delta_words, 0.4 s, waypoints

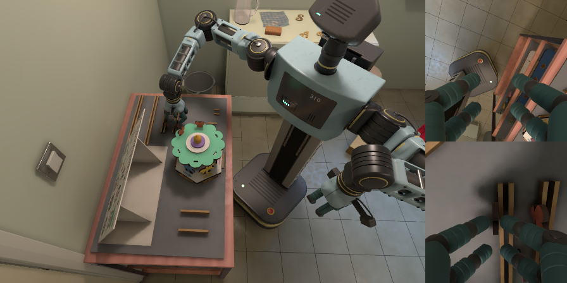R -166 880 686, 0 100 0, -100 0 8, 10, tips 18 -14 130, 19 12 130, -19 12 130, -19 -12 130. L 302 629 202, 0 100 0, -94 0 -33, 33, tips 19 25 131, 19 -25 131, -19 -25 131, -19 25 131. Base. Camera 936, 0 84 54, 100 0 0

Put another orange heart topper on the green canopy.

R down 12 tipaway 0 open 6t500498501i500504501m500503501r500497501 L right 0 tipaway 0 open 1t500500500i500500500m500500500r500500500 B500500500
